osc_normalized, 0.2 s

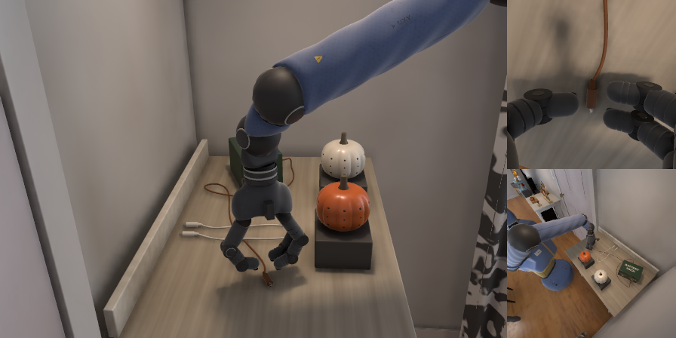R 642 201 32, -5 1 -100, -18 -98 -1, 24, tips 0 -24 158, 15 23 160, -15 23 161. Base. Camera -25 560 586, 81 -42 -42, -47 -88 -4

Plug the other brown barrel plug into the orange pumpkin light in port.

[-0.006, -0.012, -0.044, 0.000, 0.000, 0.000, 0.68, 0.000, 0.000, 0.000, 0.000, 0.000, 0.000, 0.000, 0.000, 0.000, 0.000, 0.000, 0.000]
